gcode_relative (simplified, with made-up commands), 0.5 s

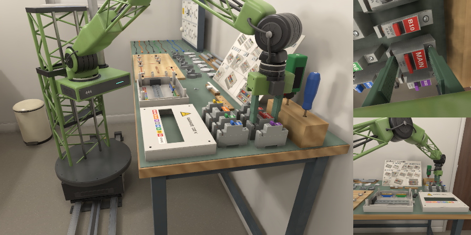R 1087 -54 55, 0 0 -100, 65 76 0, 55. Base. Camera 1290 -700 377, -57 69 -45, 78 63 0

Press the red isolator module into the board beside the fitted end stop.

G91 G1 X-0.1 Y0.3 Z-1.6 A0.0 B0.0 C0.0 S38.2
